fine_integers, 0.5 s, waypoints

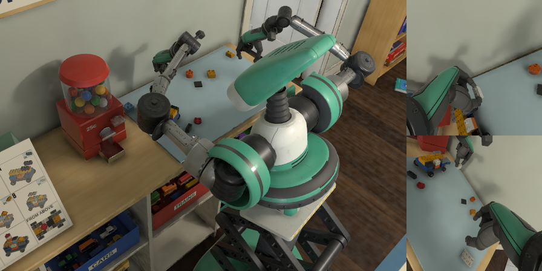R 430 -341 176, -2 -1 -100, 93 38 -2, 28, tips 15 17 124, 15 77 125, 6 43 74, -10 41 66, -21 39 60. L 618 -84 134, 1 0 -100, -99 -13 -1, 15, tips 15 -26 124, 15 -67 125, 6 -44 68, -10 -40 60, -21 -40 54. Base. Camera -280 829 1140, 42 -55 -72, -75 -66 6
43018,-34076,17633,-17490,-25981,265,2831,1461,1667,12411,1478,7696,12518,578,4301,7412,-974,4059,6584,-2150,3928,5966,61758,-8378,13373,-23559,20716,-182,1454,1523,-2561,12411,1474,-6652,12532,648,-4378,6760,-976,-3983,5971,-2131,-4015,5377,0,0,0

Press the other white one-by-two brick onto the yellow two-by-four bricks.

43062,-34048,17692,-17499,-25987,280,2796,1468,1667,12412,1471,7688,12515,571,4307,7429,-975,4058,6590,-2132,3938,5969,54632,3866,12971,-25010,18978,-108,0,1609,-4288,11923,1728,-4931,12030,651,-4380,6361,-980,-4095,5758,-2140,-4134,5115,-9,-12,0
